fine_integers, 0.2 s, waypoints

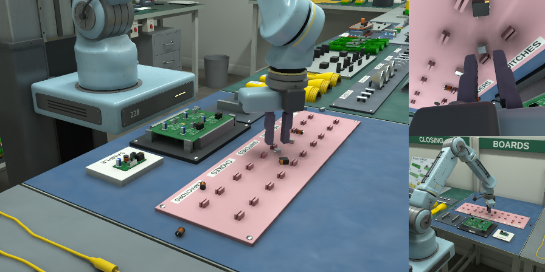R 574 -105 30, -1 0 -100, -69 -72 1, 18. Base. Camera 839 -766 319, -50 78 -38, 84 54 0
57413,-10458,2975,29094,-11749,-94,1770,0,0,0

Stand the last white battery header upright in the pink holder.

57555,-10466,2718,29075,-11843,-52,1770,5,-4,0
